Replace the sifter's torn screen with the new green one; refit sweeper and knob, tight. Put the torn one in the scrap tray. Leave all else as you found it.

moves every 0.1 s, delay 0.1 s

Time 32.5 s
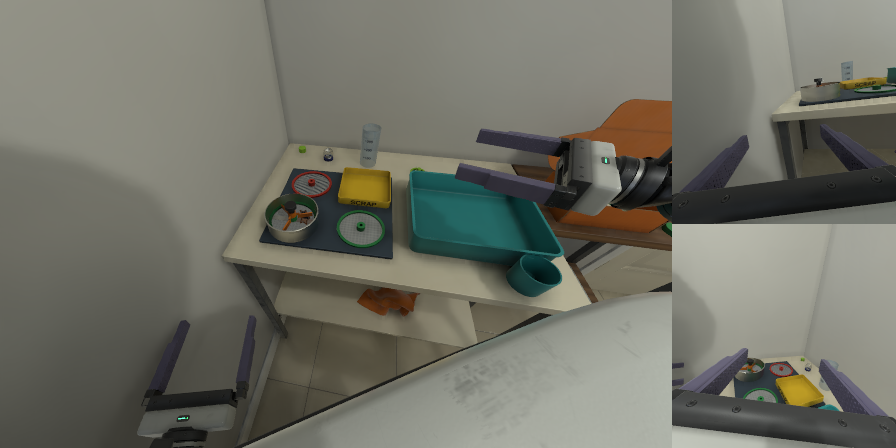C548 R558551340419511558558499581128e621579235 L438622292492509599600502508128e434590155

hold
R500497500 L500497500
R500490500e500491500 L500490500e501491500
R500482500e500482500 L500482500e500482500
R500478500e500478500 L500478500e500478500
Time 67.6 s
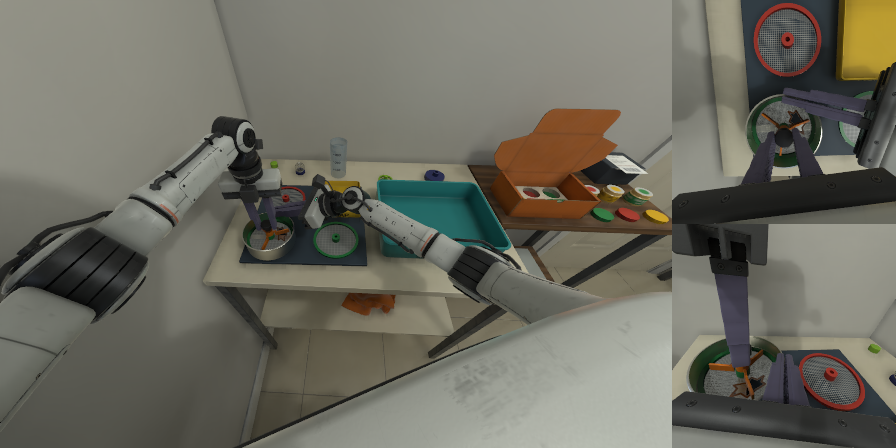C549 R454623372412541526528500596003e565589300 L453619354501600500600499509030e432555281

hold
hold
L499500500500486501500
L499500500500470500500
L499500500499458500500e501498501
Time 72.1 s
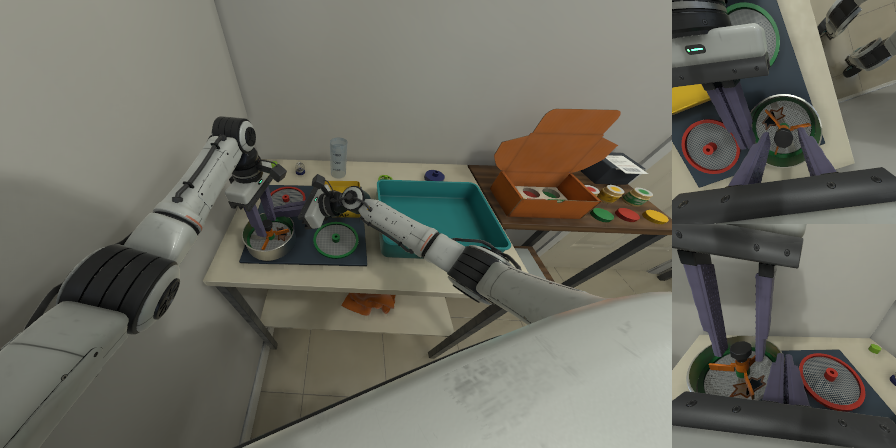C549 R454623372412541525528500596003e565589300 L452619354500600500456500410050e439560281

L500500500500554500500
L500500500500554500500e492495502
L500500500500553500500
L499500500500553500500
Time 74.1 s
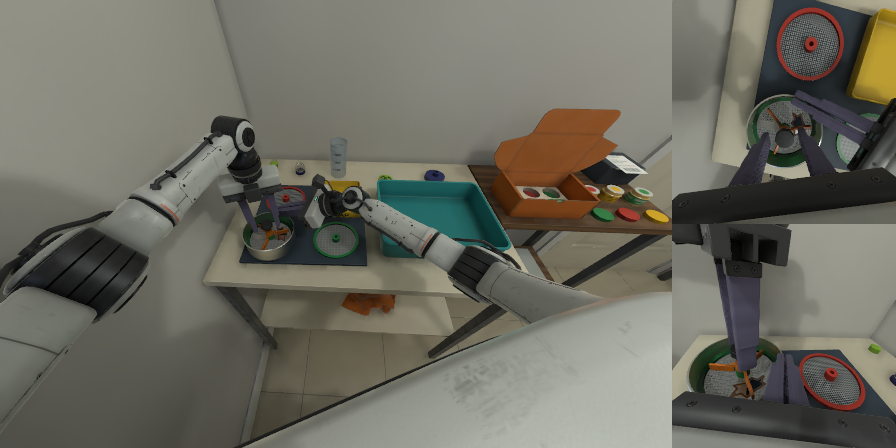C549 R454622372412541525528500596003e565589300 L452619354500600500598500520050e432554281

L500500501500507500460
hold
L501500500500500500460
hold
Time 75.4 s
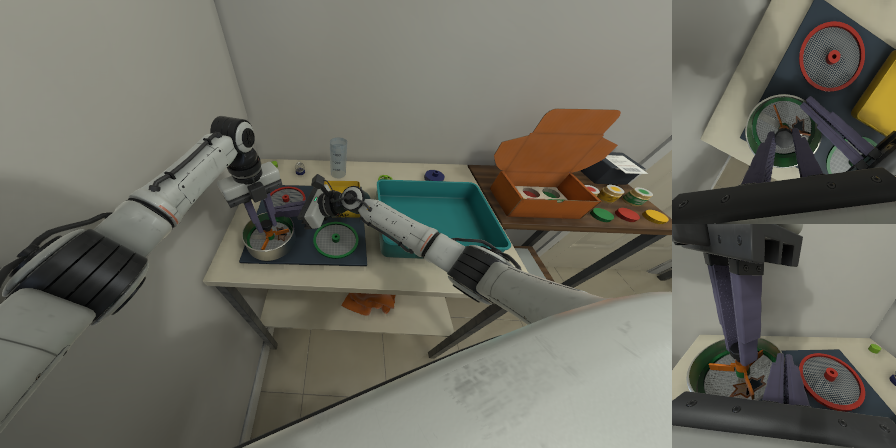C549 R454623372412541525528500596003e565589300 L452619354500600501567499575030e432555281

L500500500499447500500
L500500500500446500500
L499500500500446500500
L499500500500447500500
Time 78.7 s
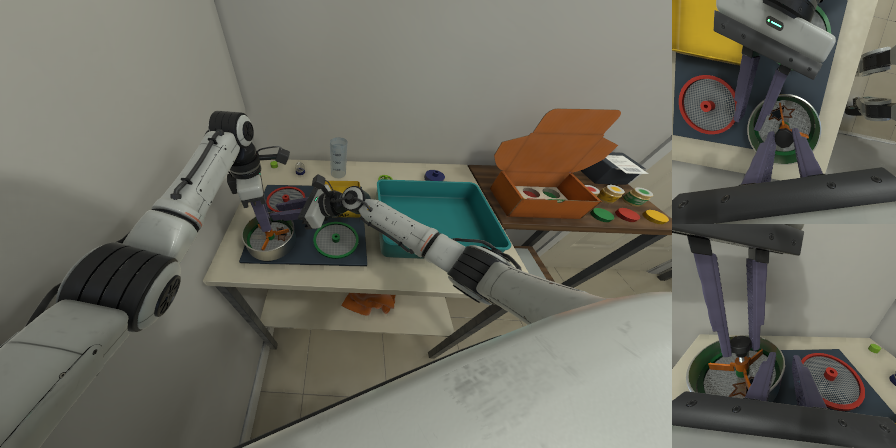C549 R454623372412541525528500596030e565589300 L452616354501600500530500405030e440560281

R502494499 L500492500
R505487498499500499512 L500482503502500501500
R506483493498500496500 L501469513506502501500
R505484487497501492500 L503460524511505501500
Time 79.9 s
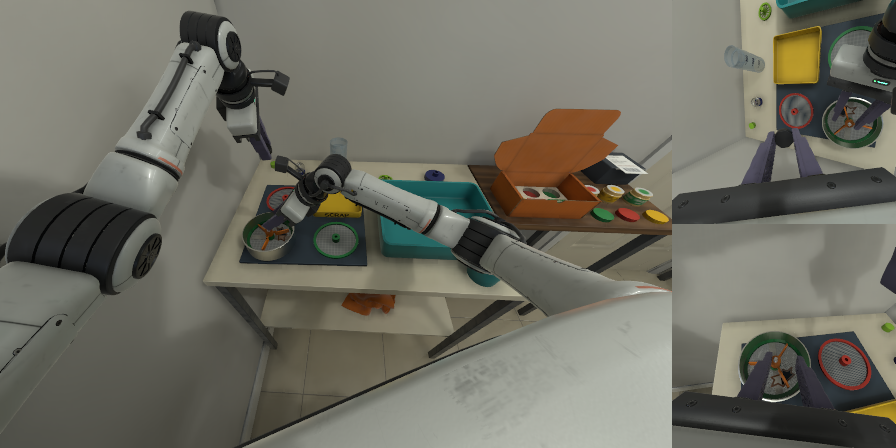C549 R456615354442579521533500594042e562577310 L457570388500585552509552415030e442540285

R500500494498501495500 L504468526513505501500
R500500498 L502480517509503501500
L501490509
hold
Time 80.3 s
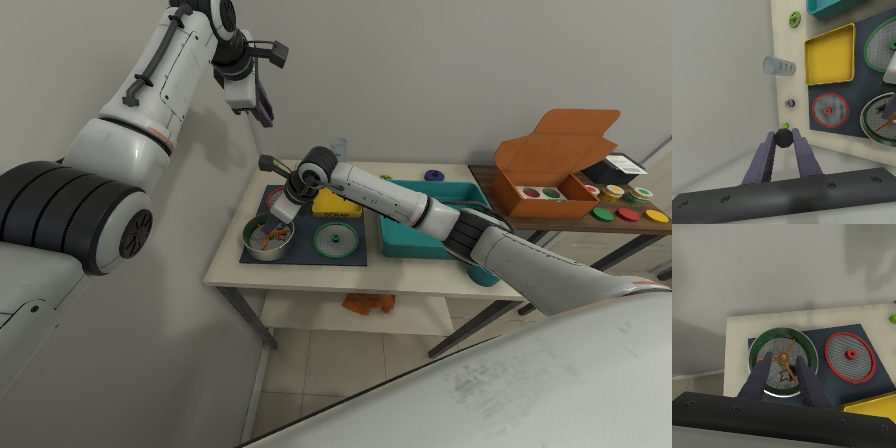C549 R456615353446581520534500594042e560576311 L458560396502577563504563423030e444535285

hold
hold
hold
hold
R497505501
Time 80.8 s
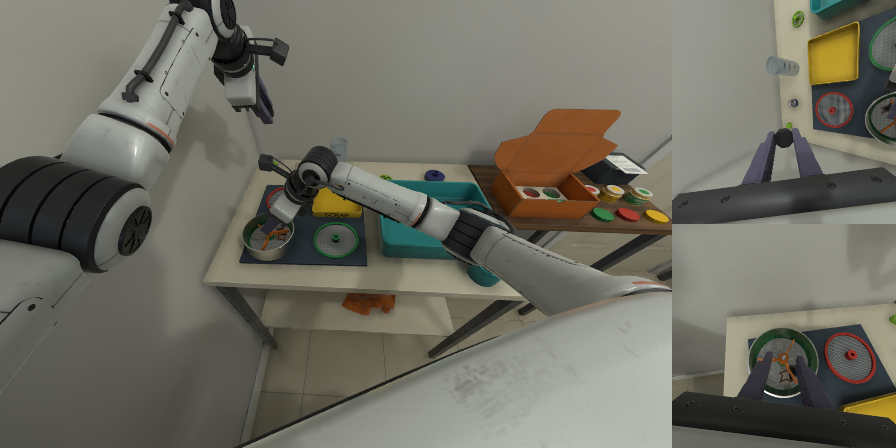C549 R456615353445581520534500594042e560576311 L459560396502577564504563423030e444535285

R494510502
R492513503
R491514504
R492512503
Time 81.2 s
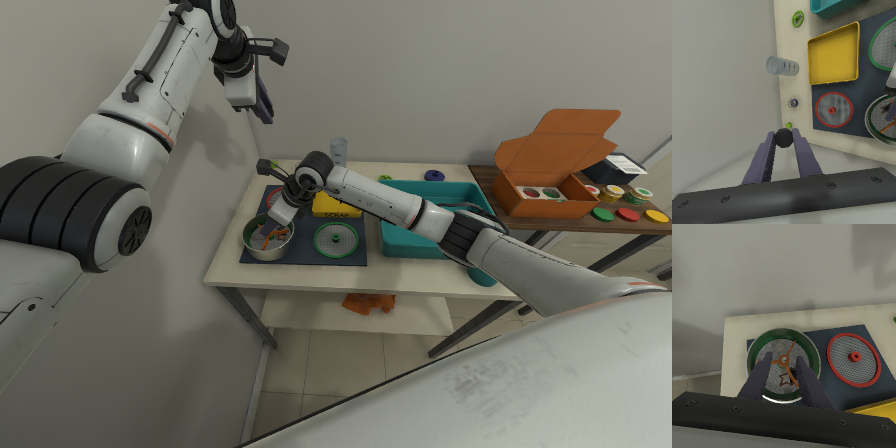C549 R453620354445581520534500594042e557577310 L459560396502577563504563423030e444535285

R494509502
R496505501
R498503500500499500460
R499502500500499500460
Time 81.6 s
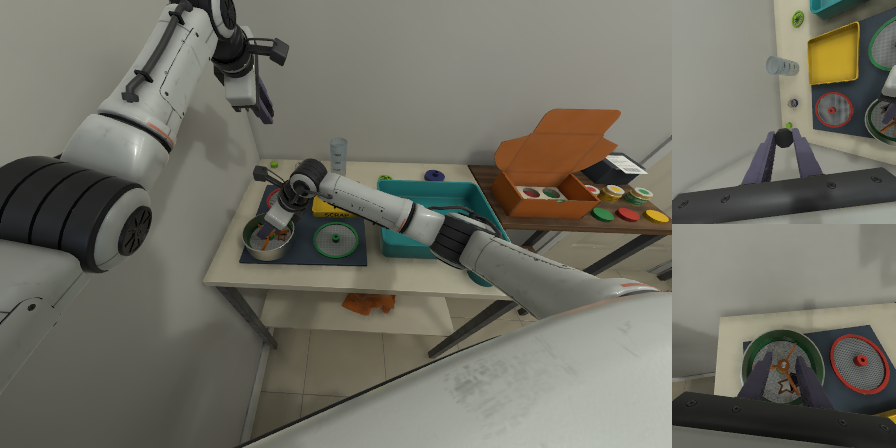C549 R450623354445581519534500594042e555578310 L459560396502577563504563423030e444535285

R499501501500500500460
hold
R500500500500500500479
hold
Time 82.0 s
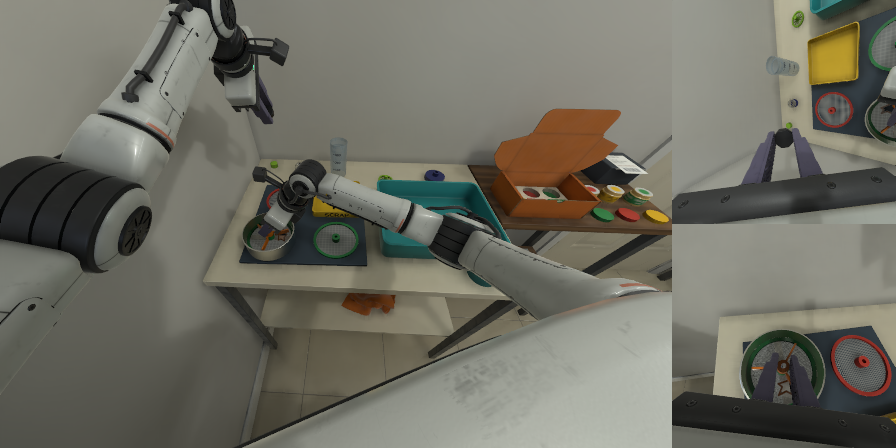C549 R450624355445581519533500594020e554578310 L459560396502577563504563423030e444535285

hold
hold
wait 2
R501492500
R501482500
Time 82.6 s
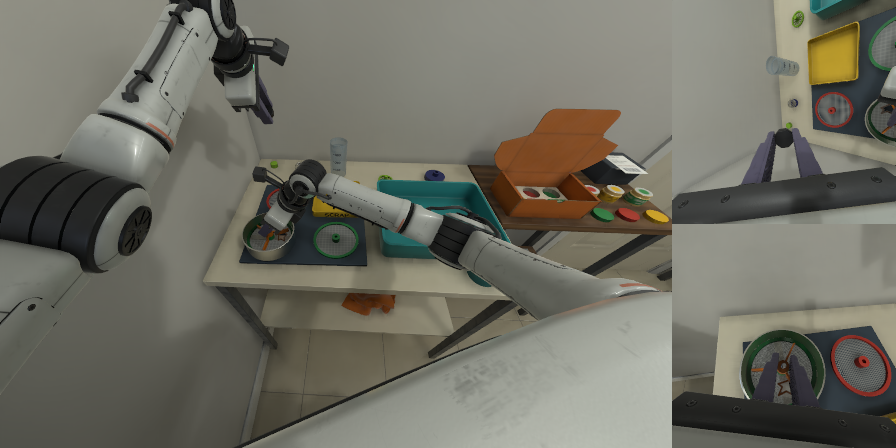C549 R450622355445581519533500594019e555577310 L459560396502577563504563423030e444535285

R502471500
R505466498500501500500
R521476493500503500500
R539490487499504500500
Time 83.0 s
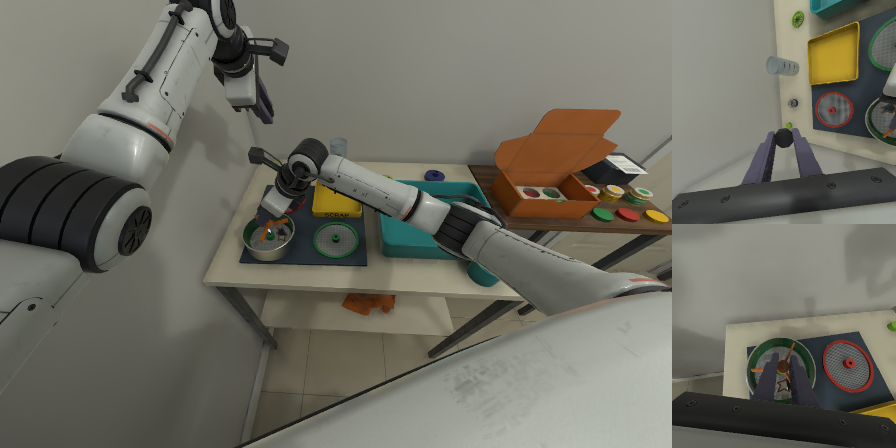C549 R454610353446581521535500594019e559574313 L458560396502577563504563423030e444535285

R548498484499504501500
R550501484500505500500
R550502484500505500500
R550502484499505500500
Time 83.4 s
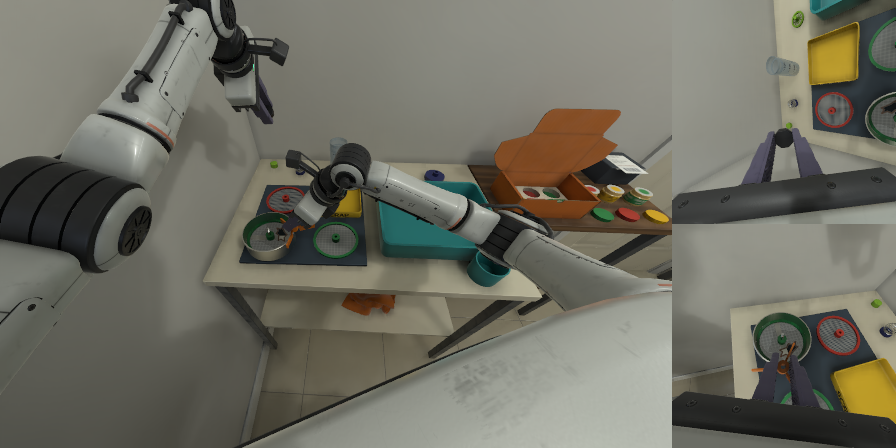C549 R476609346447581525542500591019e581576307 L458560396502577563504563423030e443535285

R551502483499505499500
R551502483499505499500
R550502483499505500500
R550501484500506500500
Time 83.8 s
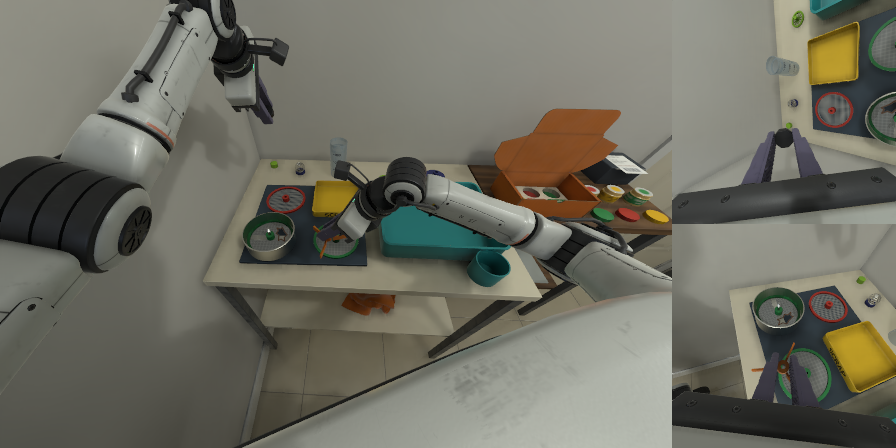C549 R498610338449581529549500587019e603572297 L459560396502577563504563423030e444535285

R551501484500506500500
R551502484499505500500
R550504484499505500500
R546508485500505499500
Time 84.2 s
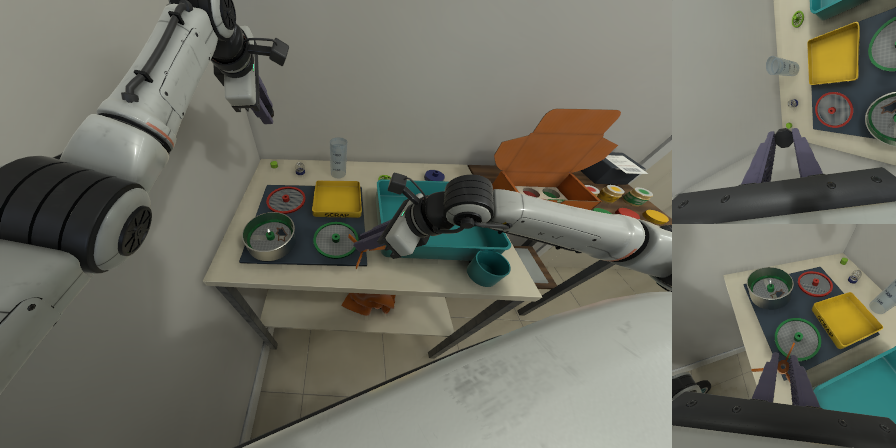C549 R521611331451581533557501582019e624555282 L459560396502577563504563423030e444535285

R535523488500503499500
R522536493500502500500
R511537497
R504530499
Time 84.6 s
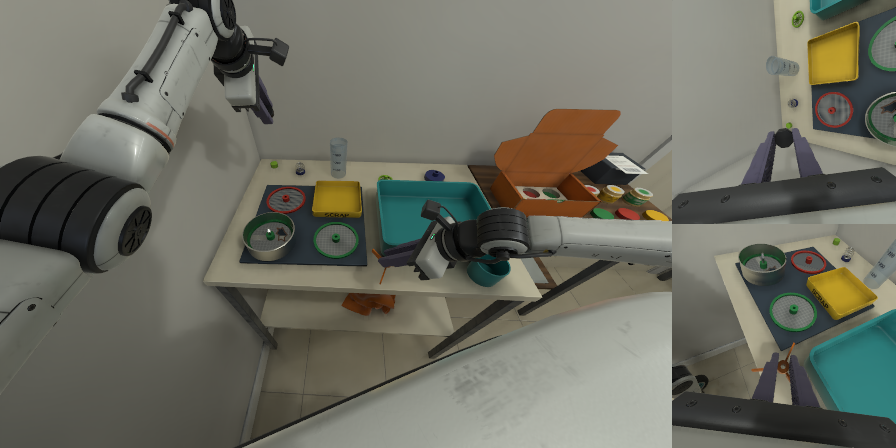C549 R532625327453581535560500580019e629545276 L459560397502577563504563423030e444535285

R501521500
R500513500
R500506500
R500503500500500500523
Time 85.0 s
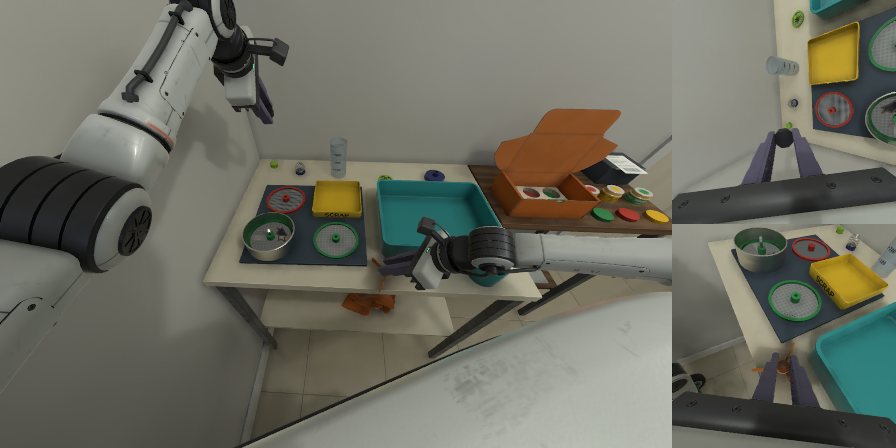C549 R532630327453581535560500580019e629550276 L459560396502577563504563423030e444535285

hold
R500501500
hold
hold
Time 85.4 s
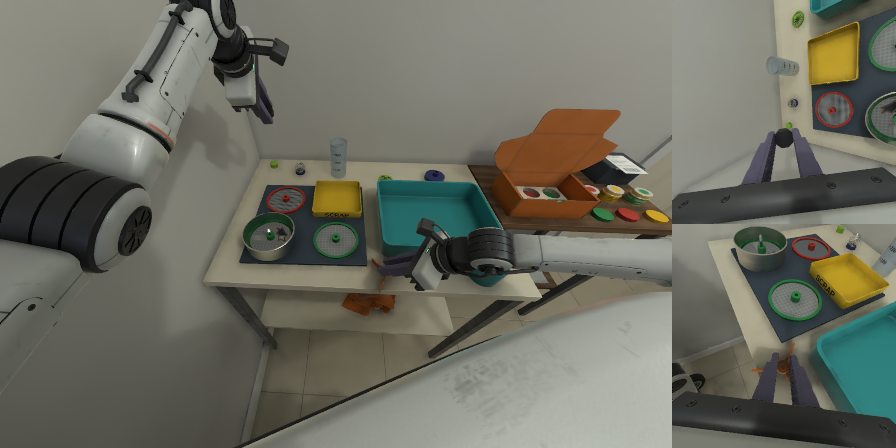C549 R532631327453581535560500580040e629550276 L459560396502577563504563423030e444535285

hold
hold
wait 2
R501492499
R502482498
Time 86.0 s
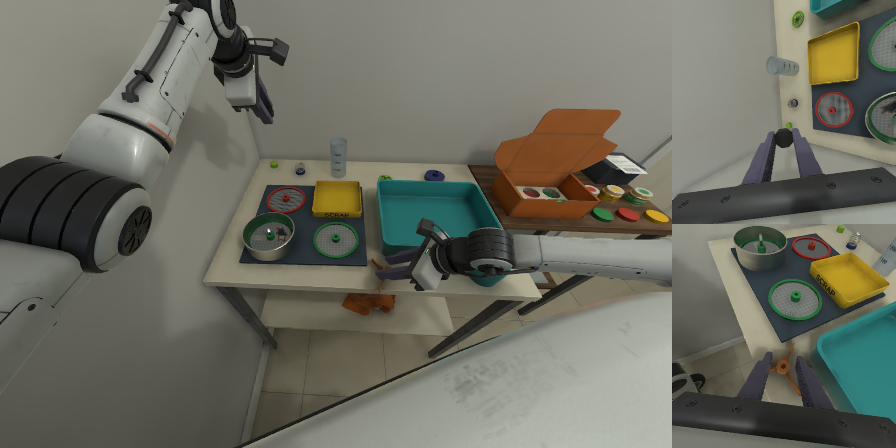C549 R532629327453581535560500580042e629549276 L459560396502577563504563423030e444535285

R497470499500499500500
R488462501500498500500
R473471507500496501500
R458485513501494502500
